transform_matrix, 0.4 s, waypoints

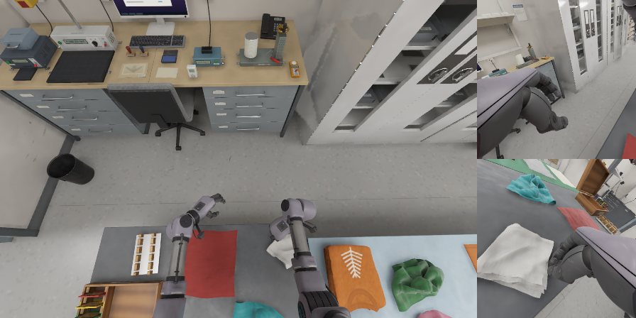R 246 -193 843, -7 -4 -100, -56 83 0, 3, tips 17 36 124, 21 53 124, 5 53 124, -11 41 66, -27 38 60. L 374 82 890, 8 -47 -88, -86 42 -30, 43, tips 15 -18 124, 23 -76 125, 5 -76 125, -11 -40 66, -27 -37 59. Base. Camera 220 -2 1777, 41 -1 -91, -3 -100 0
right matrix: -0.825 -0.560 -0.069 0.246 -0.559 0.828 -0.043 -0.193 0.082 0.003 -0.997 0.843; gripper: 0.003; thumb: 0.017 0.036 0.124; index: 0.021 0.053 0.124; middle: 0.005 0.053 0.124; ring: -0.011 0.041 0.066; little: -0.027 0.038 0.060
left matrix: -0.508 -0.858 0.081 0.374 -0.779 0.417 -0.468 0.082 0.367 -0.301 -0.880 0.890; gripper: 0.043; thumb: 0.015 -0.018 0.124; index: 0.023 -0.076 0.125; middle: 0.005 -0.076 0.125; ring: -0.011 -0.040 0.066; little: -0.027 -0.037 0.059
base: 0.000 0.000 0.000

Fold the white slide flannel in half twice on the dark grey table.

right matrix: -0.825 -0.561 -0.069 0.246 -0.559 0.828 -0.043 -0.193 0.082 0.003 -0.997 0.843; gripper: 0.043; thumb: 0.013 0.004 0.126; index: 0.022 0.063 0.126; middle: 0.005 0.063 0.125; ring: -0.011 0.041 0.065; little: -0.027 0.037 0.059
left matrix: -0.508 -0.858 0.080 0.374 -0.778 0.416 -0.470 0.082 0.370 -0.301 -0.879 0.890; index: 0.024 -0.076 0.125; ring: -0.012 -0.040 0.065
